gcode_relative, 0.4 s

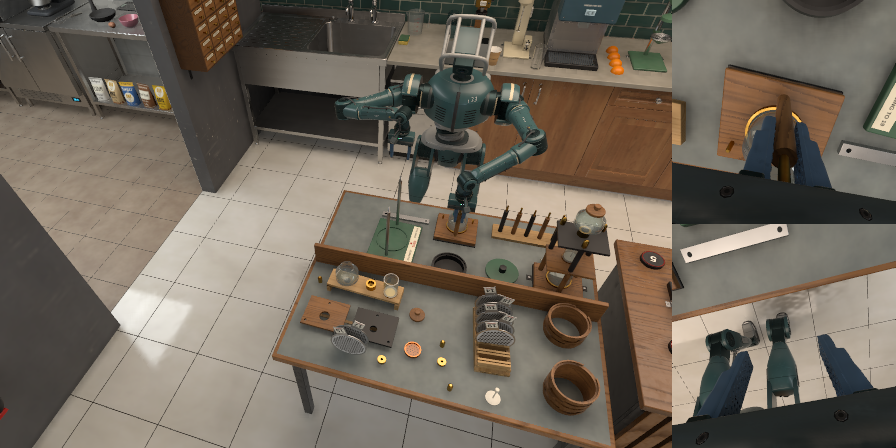R 310 -205 256, 1 0 -100, -1 -100 0, 65. L 525 97 132, 2 1 -100, 0 -100 -1, 18. Base. Camera 1882 36 1480, -65 -24 -73, -29 95 -5

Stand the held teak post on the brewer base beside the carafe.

T2 G91 G1 X0.5 Y0.5 Z-14.1 A0.0 B0.0 C0.0 S0.1
